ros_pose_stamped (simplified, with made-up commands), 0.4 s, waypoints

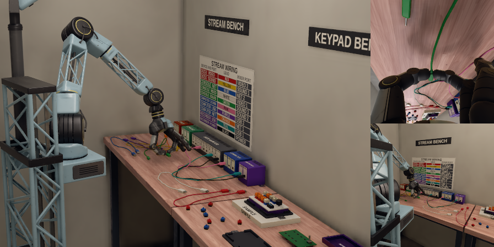R 590 49 52, 8 -31 -95, 99 -10 11, 5, tips 0 -16 158, 30 105 171, 0 11 160, -30 105 171. Base. Camera -899 -2158 818, 57 79 -23, 81 -58 1
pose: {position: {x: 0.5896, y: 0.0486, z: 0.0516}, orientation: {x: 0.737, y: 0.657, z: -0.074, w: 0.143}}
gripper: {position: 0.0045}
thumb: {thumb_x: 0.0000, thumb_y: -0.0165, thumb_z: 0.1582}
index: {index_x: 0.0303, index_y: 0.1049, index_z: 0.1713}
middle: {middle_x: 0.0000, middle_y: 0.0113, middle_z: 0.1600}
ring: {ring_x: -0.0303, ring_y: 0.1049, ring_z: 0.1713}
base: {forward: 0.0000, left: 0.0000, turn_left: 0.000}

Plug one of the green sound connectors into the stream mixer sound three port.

pose: {position: {x: 0.5896, y: 0.0486, z: 0.0576}, orientation: {x: 0.736, y: 0.657, z: -0.075, w: 0.144}}
gripper: {position: 0.0000}
thumb: {thumb_x: 0.0000, thumb_y: 0.0009, thumb_z: 0.1468}
index: {index_x: 0.0303, index_y: 0.0969, index_z: 0.1753}
middle: {middle_x: 0.0000, middle_y: -0.0157, middle_z: 0.1409}
ring: {ring_x: -0.0303, ring_y: 0.0969, ring_z: 0.1753}
base: {forward: 0.0003, left: 0.0000, turn_left: 0.001}
